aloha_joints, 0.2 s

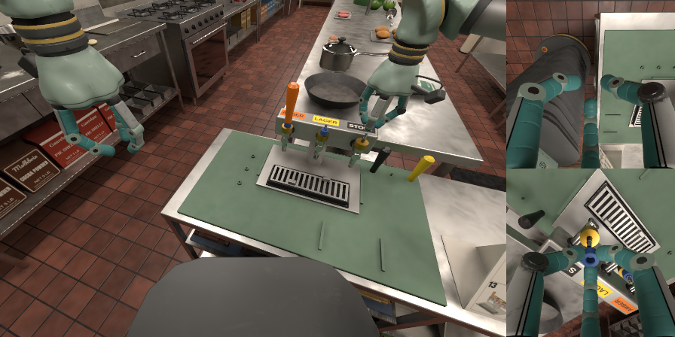R joints 117 44 -108 86 -109 113 98, 534 -296 1075, 0 -1 -100, 10 100 -1, 16, tips 0 -16 146, 14 8 146, -13 8 146. L joints 120 49 -87 117 -107 130 35, 376 230 1146, 0 0 -100, 98 17 0, 28, tips 0 22 147, 19 -11 146, -19 -11 146. Torso joints 349. Base. Head 0 48. Camera 105 1 1381, 67 0 -75, 0 -100 0
[2.097, 0.863, -1.512, 2.049, -1.872, 2.277, 0.610, 0.19, 0.000, 0.022, 0.147, 0.019, -0.011, 0.146, -0.019, -0.011, 0.146, 2.039, 0.767, -1.887, 1.502, -1.896, 1.974, 1.706, 0.11, 0.000, -0.016, 0.146, 0.014, 0.008, 0.146, -0.013, 0.008, 0.146, 0.349, 0.000, 0.000, 0.000, 0.001, 0.836]

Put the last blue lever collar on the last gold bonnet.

[2.097, 0.863, -1.511, 2.050, -1.872, 2.277, 0.609, 0.19, 0.000, 0.022, 0.147, 0.018, -0.010, 0.146, -0.019, -0.011, 0.146, 2.032, 0.772, -1.887, 1.507, -1.895, 1.963, 1.713, 0.01, 0.000, -0.010, 0.143, 0.005, 0.003, 0.141, -0.005, 0.003, 0.141, 0.349, 0.000, 0.000, 0.000, 0.001, 0.836]
